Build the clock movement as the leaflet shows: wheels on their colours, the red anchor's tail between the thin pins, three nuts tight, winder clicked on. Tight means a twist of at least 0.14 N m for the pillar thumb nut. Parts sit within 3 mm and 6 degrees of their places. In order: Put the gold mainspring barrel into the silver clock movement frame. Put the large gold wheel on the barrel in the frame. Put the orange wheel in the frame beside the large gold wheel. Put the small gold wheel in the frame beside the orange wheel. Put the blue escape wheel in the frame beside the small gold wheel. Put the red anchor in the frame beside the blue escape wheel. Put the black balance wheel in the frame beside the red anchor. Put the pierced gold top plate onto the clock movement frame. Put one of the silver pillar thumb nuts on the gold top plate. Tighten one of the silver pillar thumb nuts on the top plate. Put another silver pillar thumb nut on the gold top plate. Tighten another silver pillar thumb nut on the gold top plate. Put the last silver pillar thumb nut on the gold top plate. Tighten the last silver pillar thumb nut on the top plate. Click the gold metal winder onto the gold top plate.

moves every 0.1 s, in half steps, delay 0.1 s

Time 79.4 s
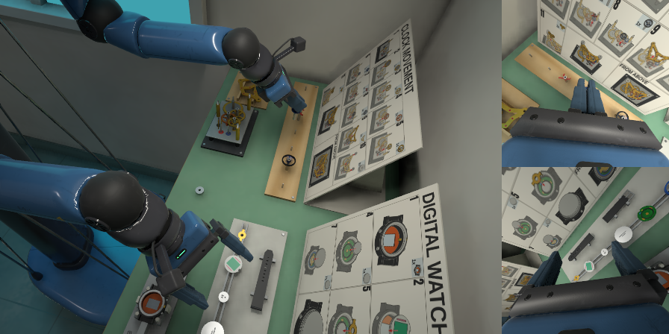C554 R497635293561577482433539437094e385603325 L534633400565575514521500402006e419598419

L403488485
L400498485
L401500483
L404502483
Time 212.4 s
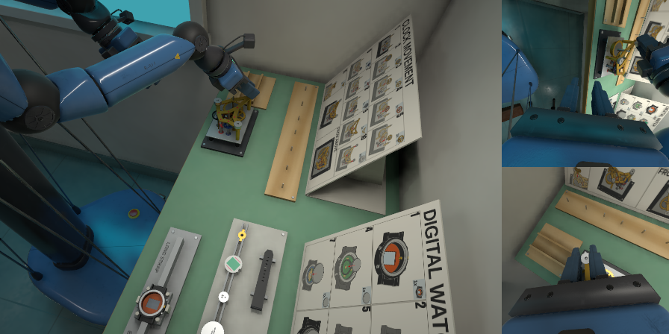C554 R509641417559576526540500408027e418588345 L447634413559579483573439469027e336575446

hold
hold
hold
hold
hold
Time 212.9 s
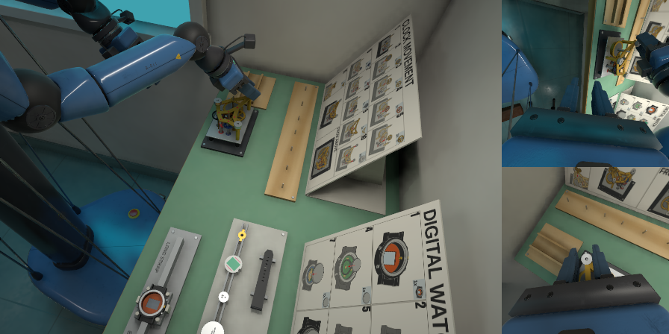C554 R509641417559576526540500408027e418588345 L447634413559579483573439469027e336575446

hold
hold
hold
R498488499499500504500
R497478498496500512500
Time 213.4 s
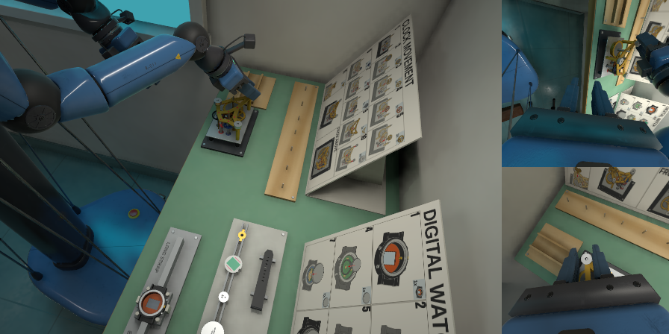C554 R509639416557578525540500408027e419588345 L447634413559579483573439469027e336575446

R495478496490500525500
R492482497482500539500
R490484497479500547500
R490484497479500550505
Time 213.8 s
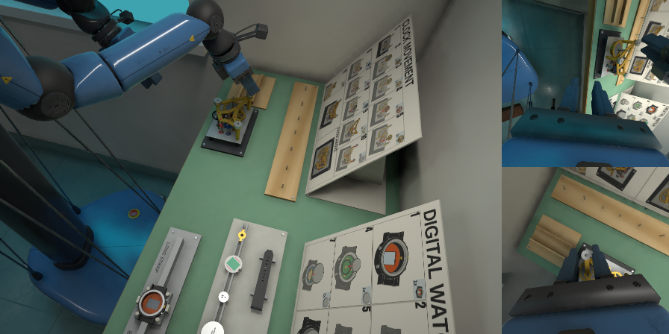C554 R507636416537592516540500408027e428583352 L447634413559579483573439469027e336575446

R492490497479500550500
R496496499480500545500
R500504500486500534500
R503508500490500523500
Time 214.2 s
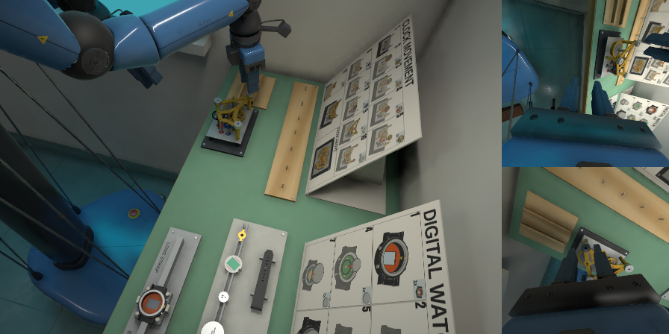C554 R506635416505600502540500408032e443570362 L447634413559579483573439469027e336575446

R503512500496500512500
R500512500499500504500
R498510499
hold
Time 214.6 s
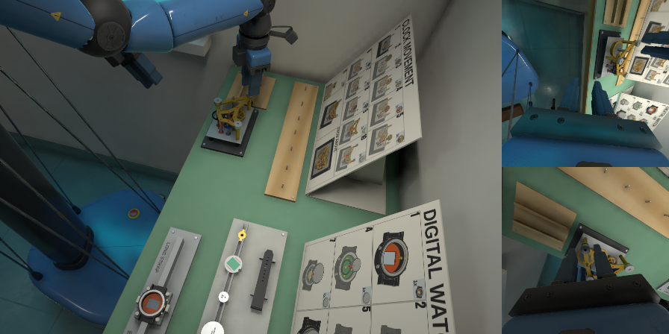C554 R507638415500600500540500408032e447566365 L447634413559579483573439469027e336575446

R502500501
hold
R500500500
hold
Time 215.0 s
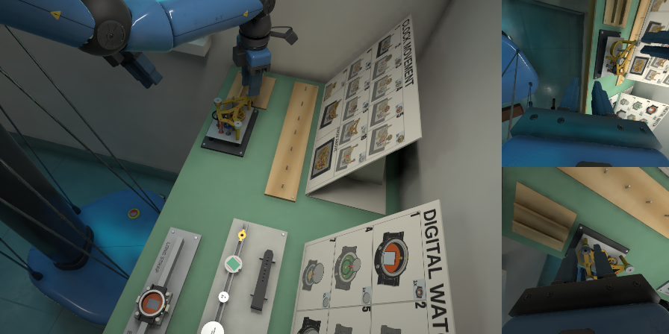C554 R507638416500600500540500408032e447566365 L447634413559579483573439469027e336575446

hold
hold
R500508500500500500496
R500518500
R500518500
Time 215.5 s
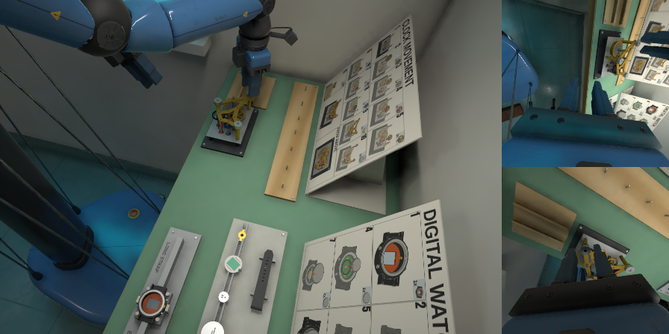C554 R507640416500600500540500408028e447565365 L447634413559579483573439469027e336575446

R500514500
R500508500
hold
hold
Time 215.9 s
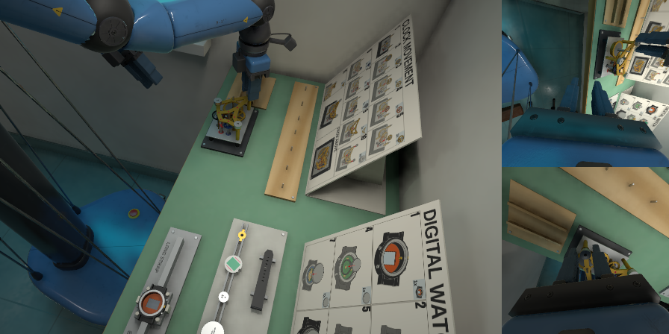C554 R507642416500600500540500408028e448565365 L447634413559579483573439469027e336575446

R498500499500500500472
hold
R500500500
hold
hold
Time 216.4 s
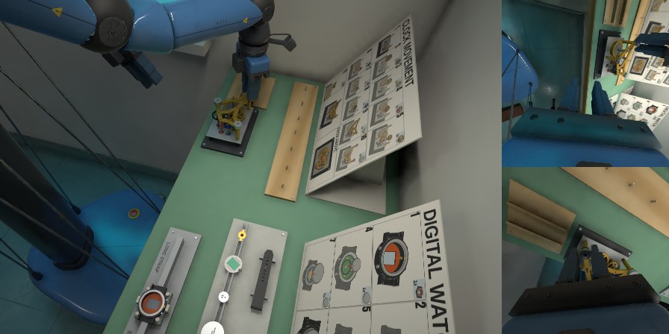C554 R507642416500600500540500408018e447565365 L447634413559579483573439469027e336575446

hold
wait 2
R500500500500548500500
R500500500500596500500
R500500500500612500500
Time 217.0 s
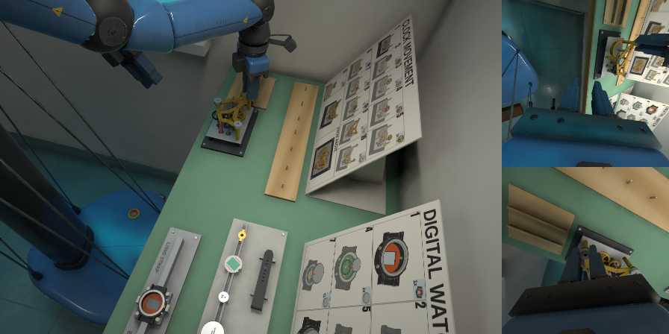C554 R507642415500600500505500400018e447565365 L447634413559579483573439469027e336575446

R500500500500612500500
R500500500500614500500
R502500501500614500500
R502500501500612500500
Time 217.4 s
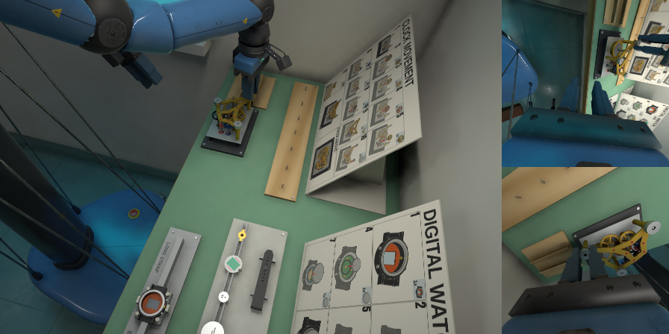C554 R507642415500600500428500431018e447565365 L447634413559579483573439469027e336575446

R502500501500614500500
R502500501500614500500
R502500501500614500500
R502500501500614500500
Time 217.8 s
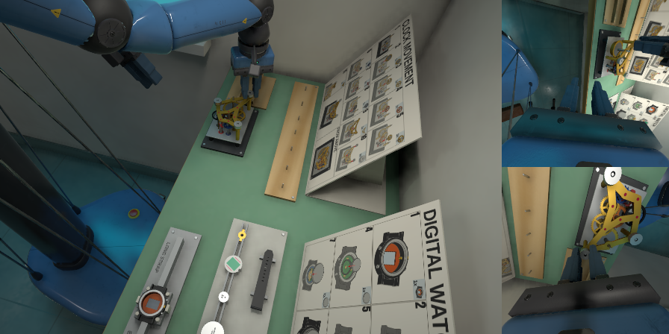C554 R506642415500600500401500511018e447565365 L446634413559579483573439469027e336575446

R502500501500614500500
R502500501500614500500
R502500501500614500500
R502500501500614500500
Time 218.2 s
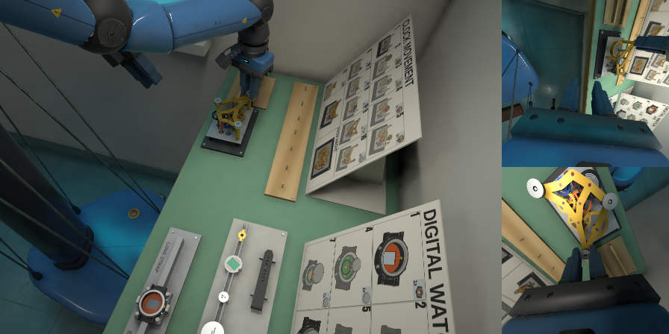C554 R506642415500600500435500576017e447565365 L446634413559579483573439469027e336575446

R502500501500614500500
R502500501500614500500
R502500501500612500500
R503500500500614500500
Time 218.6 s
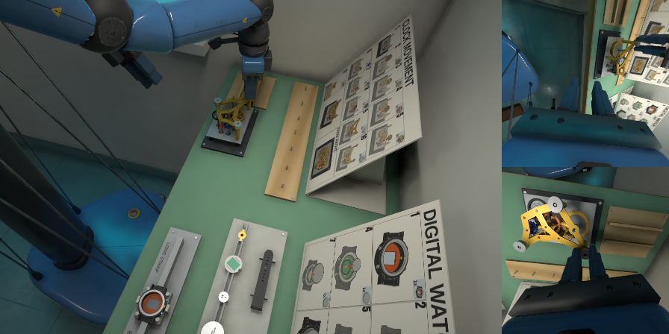C554 R506643416500600500526500596017e447565365 L447634413559579483573439469027e336575446

R503500500500614500500
R503500500500614500500
R503500500500612500500
R503500500500614500500
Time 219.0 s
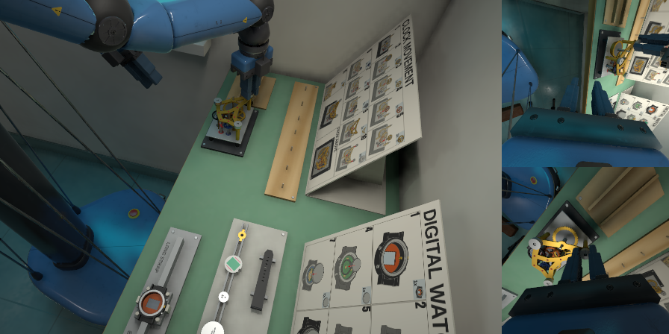C554 R506643416500600500590500543017e448565365 L446634413559579483573439469027e336575446

R503500500500614500500
R503500500498614499500
R503500500498608499510
R502500501500580500509
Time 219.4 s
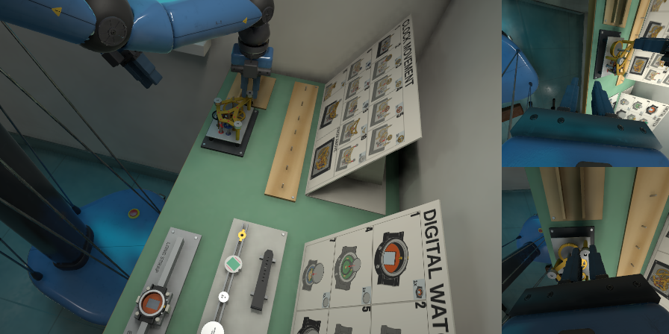C554 R506643416500600500595500469017e448564366 L446634413559579483573439469027e336575446

R502500501500550500500
R501500498500524500500
hold
hold
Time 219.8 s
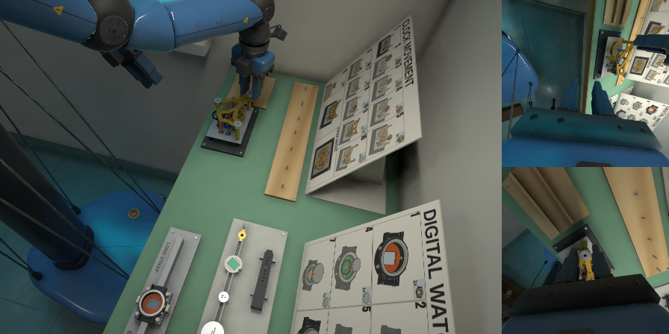C554 R507643416500600500580500440026e448565365 L447634413559579483573439469027e336575446

hold
hold
hold
R500498500500454500500
R500498500500408500500
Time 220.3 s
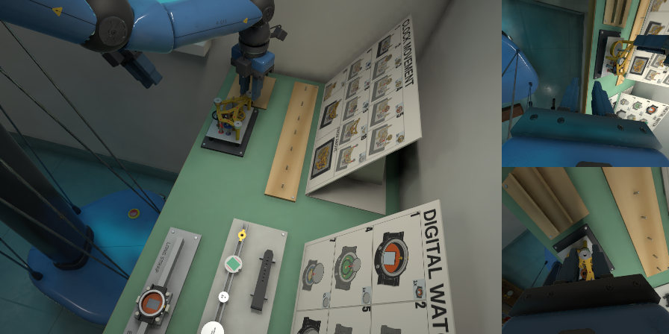C554 R507643416500600500583500444026e448565365 L447634413559579483573439469027e336575446

R500498500500394500500
R500498500500392500500
R500500500500392500500
R500500500500392500500
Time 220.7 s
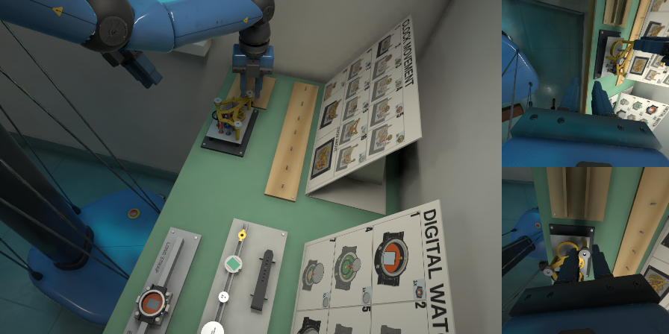C554 R507642416500600500598500521026e448564366 L447634413559579483573439469027e336575446

R500500500500392500500
R500500500500392500500
R498500499500392500500
R498498499500392500500
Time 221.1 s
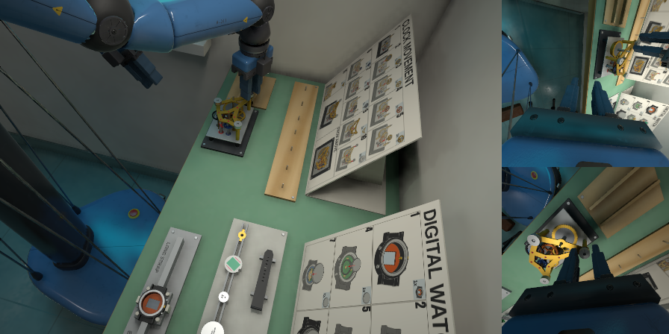C554 R507642416500600500551500586026e447565365 L447634413559579483573439469027e336575446

R500498500500392500500
R500500500500392500500
R500500500500392500500
R500500500500392500500
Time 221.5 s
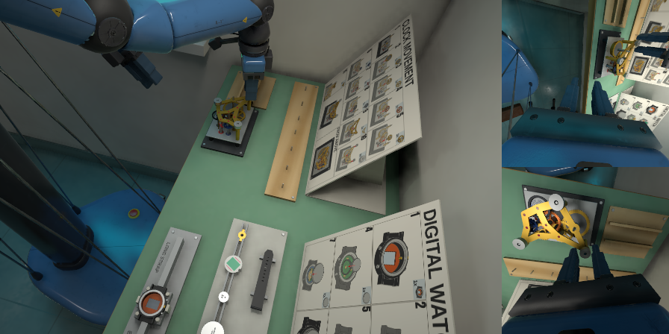C554 R507642416500600500462500592026e447565365 L447634413559579483573439469027e336575446

R500500500500392500500
R500500500500392500500
R500498500500392500500
R500498500500392500500
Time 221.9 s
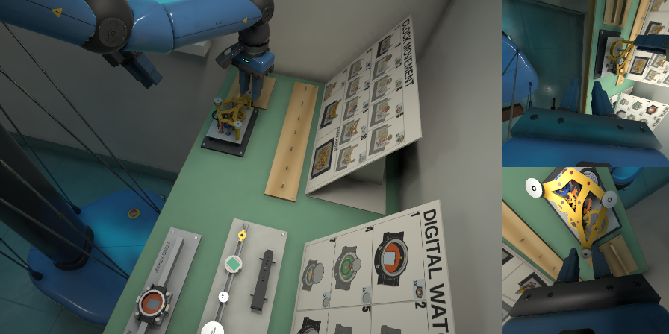C554 R507642416500600500410500544026e447565365 L447634413559579483573439469027e336575446

R500500500500392500500
R500500500500392500500
R500500500500392500500
R498500499500392500500
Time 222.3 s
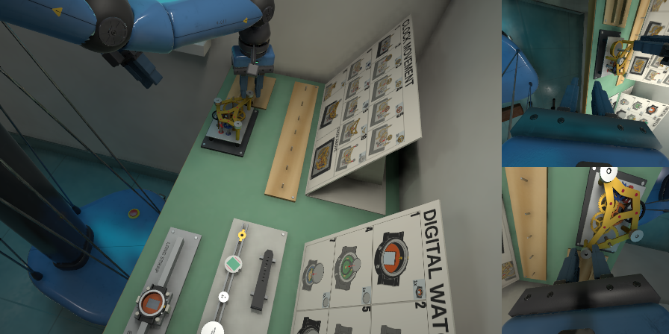C554 R507642416500600500411500455026e448564365 L447634413559579483573439469027e336575446

R498498499500392500500
R500498500500392500500
R500500500501392498500
R500500500501396498473
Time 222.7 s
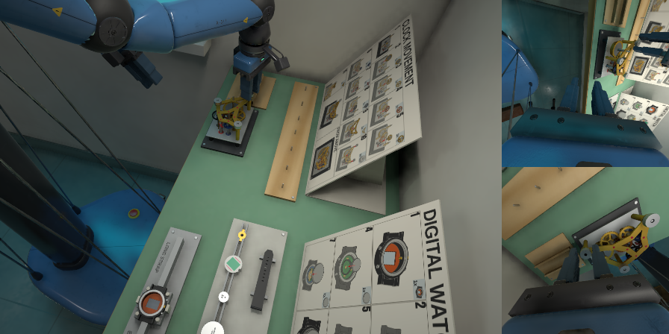C554 R507642416500600500473500404026e447565365 L447634413559579483573439469027e336575446

R500500500500422500500
R500498500500452500500
R500500500500476500500
hold
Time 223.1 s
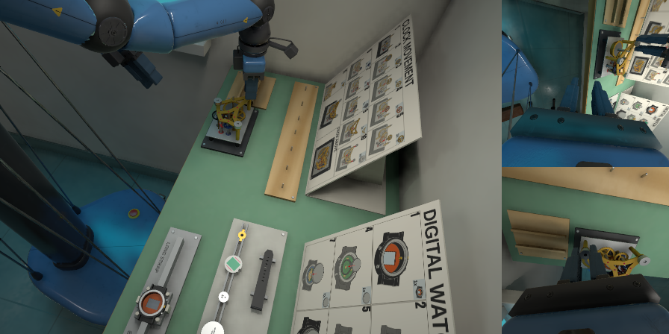C554 R507642416500600500514500401018e447565365 L447634413559579483573439469027e336575446

hold
hold
hold
R500500500500546500500
R500500500500592500500
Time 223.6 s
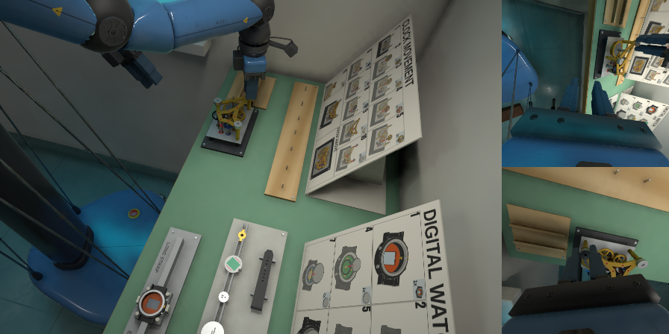C554 R507642416500600500510500400018e447565365 L447634413559579483573439469027e336575446

R500500500500608500500
R500500500500608500500
R499500502500608500500
R500500503500608500500
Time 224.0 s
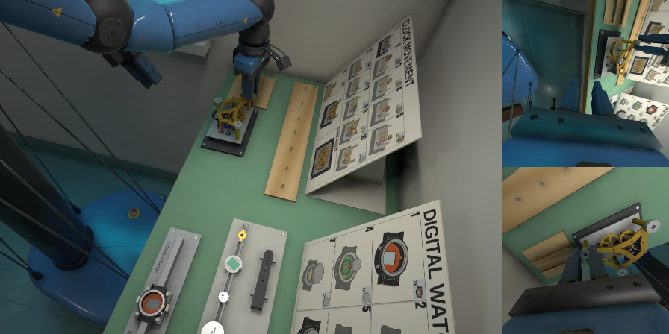C554 R507642415500600500427500431018e447565365 L447634413559579483573439469027e336575446

R500500503500608500500
R500500503500608500500
R500500503500608500500
R500500503500608500500
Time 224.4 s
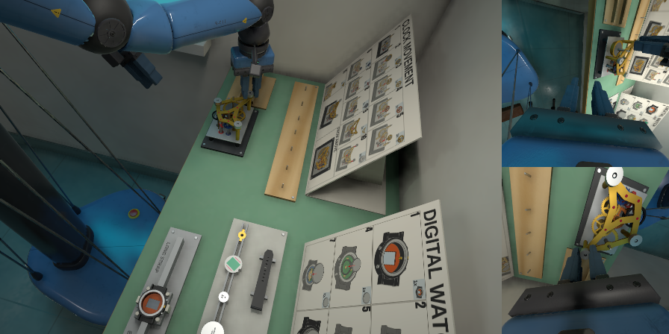C554 R506642415500600500400500496018e447565365 L447634413559579483573439469027e336575446

R503500502500608500500
R503500502500608500500
R503500502501608498500
R503500502501608498500
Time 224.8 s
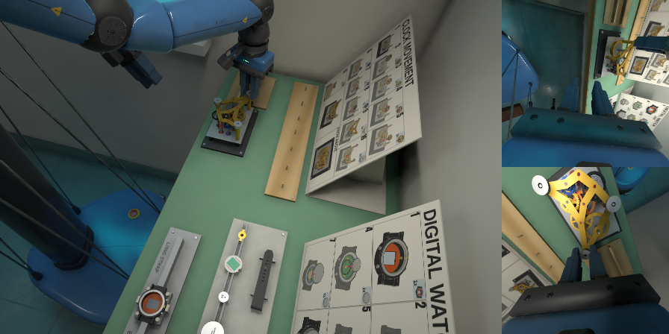C554 R506642415500600500429500571018e447565365 L446634413559579483573439469027e336575446

R503500502500608500500
R503500502500610500500
R504500501501608498500
R504500501501608498500
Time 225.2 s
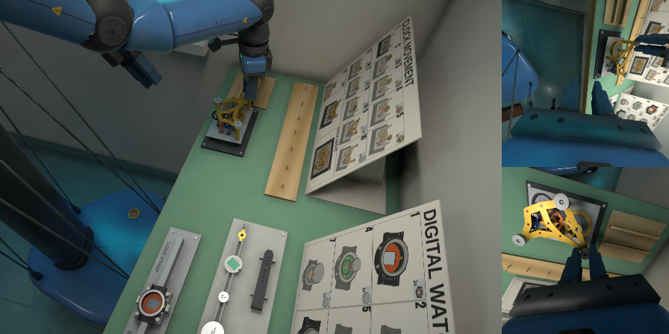C554 R506642416499600500514500599018e447565365 L446634413559579483573439469027e336575446

R504500501500608500500
R504500501498608499500
R503500500498608499500
R503500500500608500500
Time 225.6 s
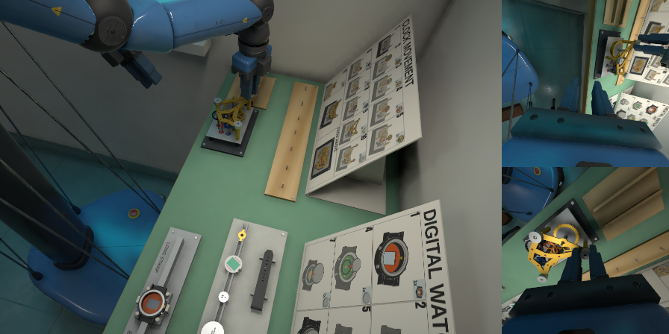C554 R506642416500600500576500565018e447564366 L446634413559579483573439469027e336575446

R503500500500610500500
R503500500500610500500
R501500498500608500500
R501500498498602499510
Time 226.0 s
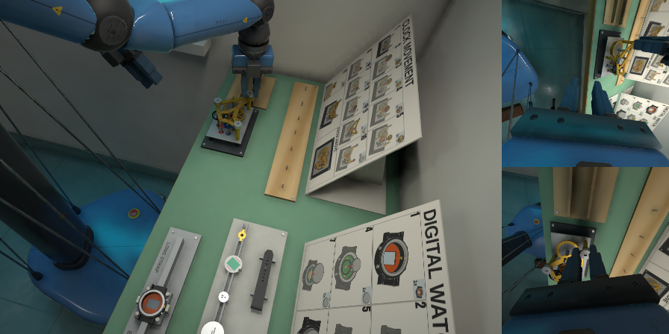C554 R507642416500600500598500478018e448564366 L447634413559579483573439469027e336575446

R501500498498578499508
R501500498500550500500
R501500498500524500500
hold
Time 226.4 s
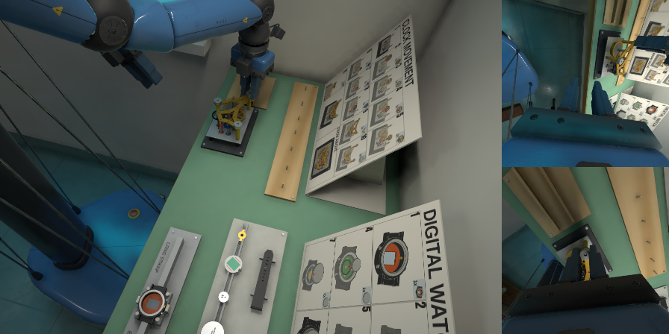C554 R507643416500600500580500441025e448564366 L447634413559579483573439469027e336575446

hold
hold
hold
hold
R499498502500454500500
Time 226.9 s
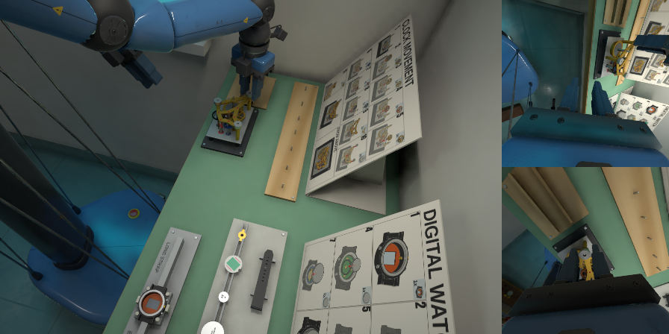C554 R507643416500600500583500444026e448564366 L447634413559579483573439469027e336575446

R500500500500408500500
R500500500500392500500
R500500500500392500500
R500498500500392500500
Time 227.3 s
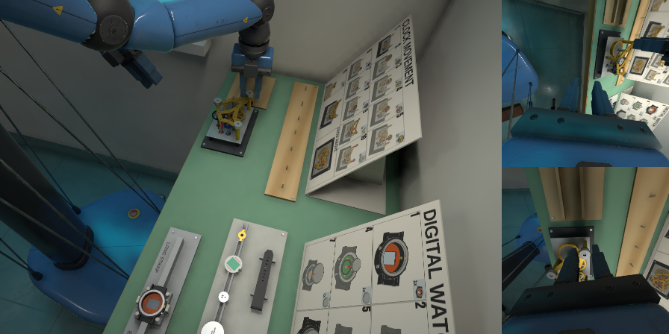C554 R507643416500600500599500511026e448564366 L447634413559579483573439469027e336575446

R498498499500392500500
R498500499502390501500
R500500500502390501500
R500500500500392500500
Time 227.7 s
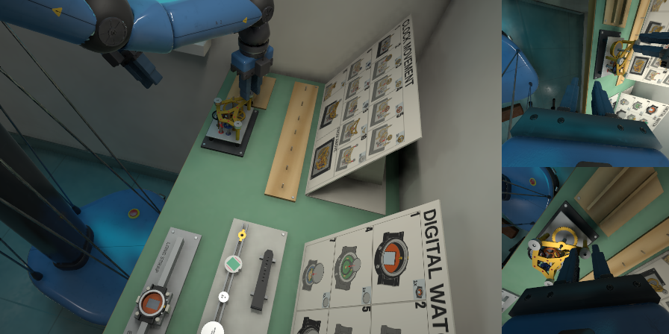C554 R507642416500600500559500581026e448565365 L447634413559579483573439469027e336575446

R500500500500392500500
R500500500500392500500
R500498500500392500500
R500500500500392500500
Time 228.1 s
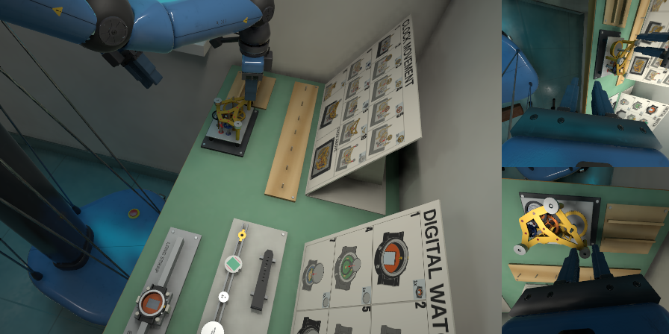C554 R507642416500600500480500598026e448565366 L447634413559579483573439469027e336575446

R500500500500392500500
R500498500500392500500
R498498499500392500500
R498500499500392500500
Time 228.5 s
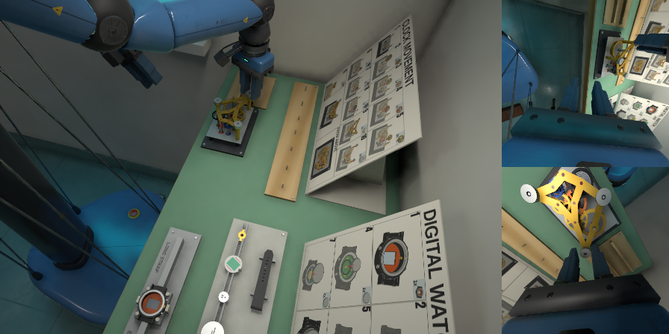C554 R507642416500600500415500552026e447565365 L447634413559579483573439469027e336575446

R500500500500390500500
R500500500500390500500
R500500500500392500500
R500500500500392500500
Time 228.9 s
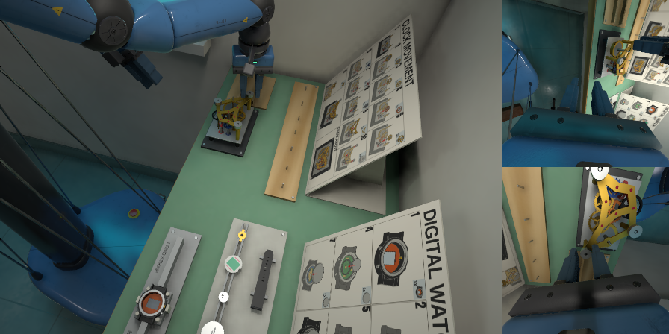C554 R507643416500600500407500463026e448564366 L447634413559579483573439469027e336575446

R500498500501392498500
R500498500501392498500
R500500500500396500474
R500500500500422500500
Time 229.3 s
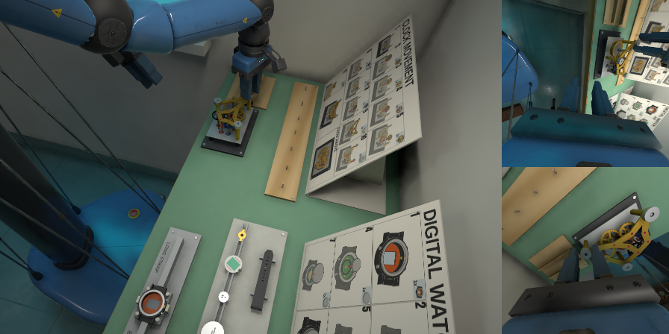C554 R507642416500600500454500411026e447565365 L447634413559579483573439469027e336575446

R500500500500452500500
R500500500500476500500
hold
hold
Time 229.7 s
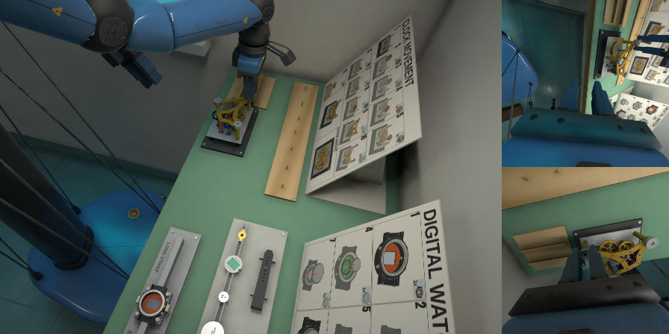C554 R507643415500600500475500403018e447565365 L447634413559579483573439469027e336575446

hold
hold
R500498500500546500500
R500500500500592500500
R500500500500608500500
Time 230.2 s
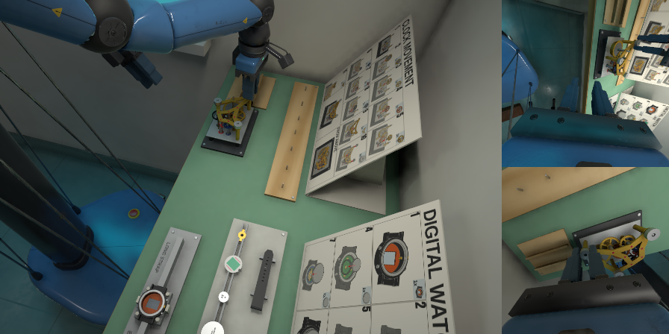C554 R507643415500600500444500417018e447565365 L447634413559579483573439469027e336575446

R500500503500608500500
R500500503500608500500
R500500503500608500500
R500500503500608500500
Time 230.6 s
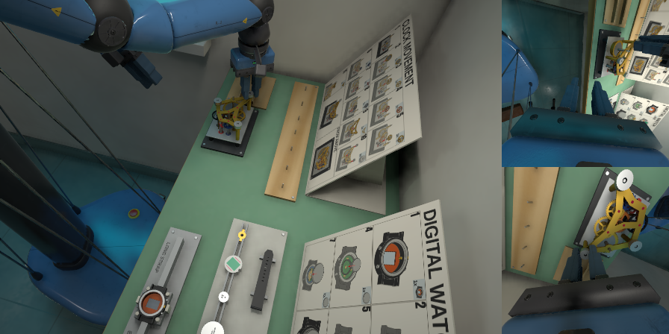C554 R506643415500600500401500485017e447565365 L447634413559579483573439469027e336575446

R502500501500608500500
R502500501500608500500
R503500502500610500500
R503500502501610498500
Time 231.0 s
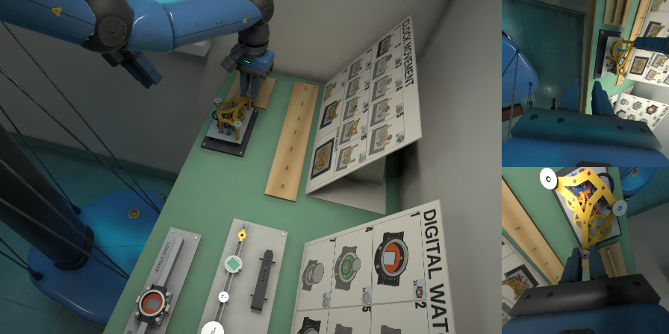C554 R506643415500600500429500570017e448564366 L446634413559579483573439469027e336575446

R503500502501608498500
R503500502500608500500
R503500502500610500500
R504500501501610498500
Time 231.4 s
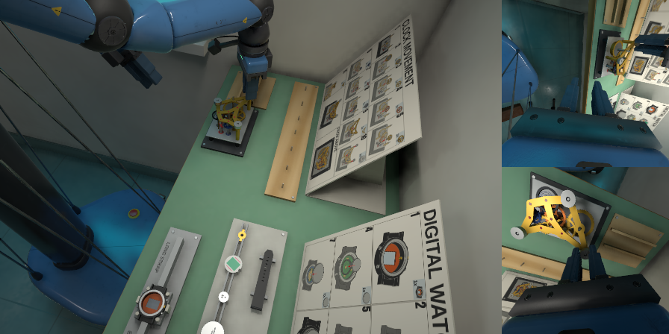C554 R506643415499600500504500600017e448564366 L446634413559579483573439469027e336575446

R504500501501608498500
R504500501500608500500
R503500500498608499500
R503500500498608499500
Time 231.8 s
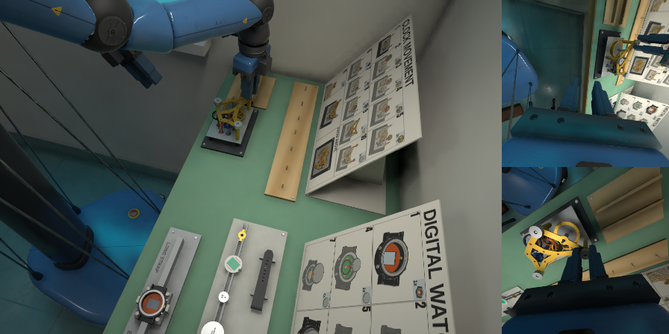C554 R506643416500600500576500565017e447565366 L446634413559579483573439469027e336575446

R503500500500608500500
R503500500500610500500
R503500500500610500500
R503500500500610500500
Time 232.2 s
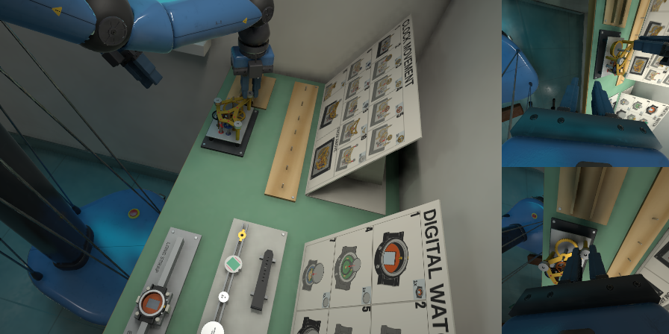C554 R506643416500600500599500488017e448565366 L447634413559579483573439469027e336575446

R501500498498604499510
R501500498498578499509
R501500498500548500500
R501500498500522500500
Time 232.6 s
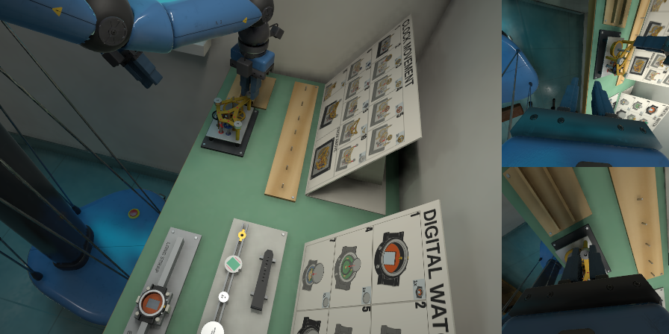C554 R507643416500600500582500442027e447565365 L447634413559579483573439469027e336575446

R500500500500506500500
hold
hold
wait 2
R498498499500454500500
